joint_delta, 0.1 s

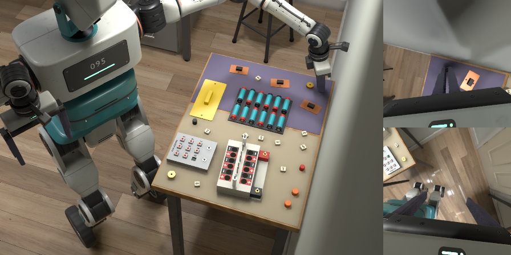R joints 128 63 -84 131 -49 107 -105, 259 -240 293, 0 0 -100, 0 -100 0, 128. L joints 103 81 -122 65 92 -64 41, 413 703 24, 12 18 -98, 84 -54 0, 8. Torso joints 349. Base. Camera 1114 -363 1384, -49 35 -80, 59 80 -2

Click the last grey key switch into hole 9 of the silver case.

R500499500500500500500500 L498499500499501501500492 B500500500
